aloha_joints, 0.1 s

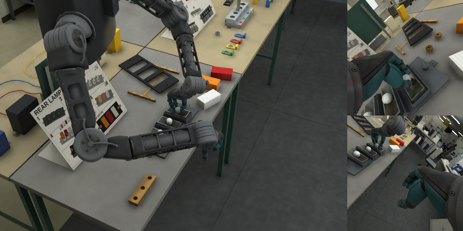R joints 26 44 -39 92 -101 65 126, 504 -211 187, 0 0 -100, 26 97 0, 44, tips 15 17 124, 24 75 125, 6 77 125, -10 40 66. L joints 45 28 -91 87 72 -97 -146, 313 156 60, 0 -1 -100, 87 -49 0, 18, tips 18 -27 125, 23 -60 125, 6 -62 125, -10 -43 56. Torso joints 547. Base. Camera 587 -1223 1280, -15 73 -67, 98 20 0
[0.792, 0.497, -1.597, 1.514, 1.252, -1.695, -2.542, 0.19, 0.018, -0.027, 0.125, 0.023, -0.060, 0.125, 0.006, -0.062, 0.125, -0.010, -0.043, 0.056, 0.460, 0.771, -0.677, 1.600, -1.759, 1.127, 2.198, 0.46, 0.015, 0.017, 0.124, 0.024, 0.075, 0.125, 0.006, 0.077, 0.125, -0.010, 0.040, 0.066, 0.547, 0.000, 0.000, 0.000]

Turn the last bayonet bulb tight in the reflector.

[0.795, 0.505, -1.594, 1.532, 1.255, -1.702, -2.534, 0.03, 0.014, -0.045, 0.120, 0.022, -0.056, 0.123, 0.006, -0.055, 0.122, -0.010, -0.042, 0.056, 0.459, 0.771, -0.677, 1.601, -1.759, 1.126, 2.198, 0.46, 0.015, 0.016, 0.124, 0.024, 0.075, 0.125, 0.006, 0.077, 0.125, -0.010, 0.040, 0.066, 0.548, 0.000, 0.000, 0.000]
